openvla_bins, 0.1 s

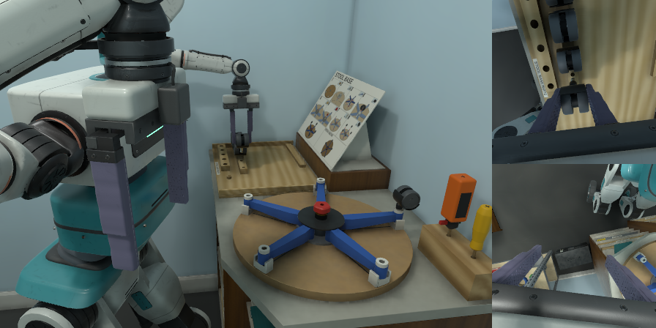R -105 66 427, 0 92 39, 22 -38 90, 128. L -16 -90 1370, 2 97 26, 99 -5 12, 47. Base. Camera 1350, 0 -92 -39

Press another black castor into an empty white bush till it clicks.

128 128 128 128 128 128 255 132 117 113 128 128 128 75 128 128 128
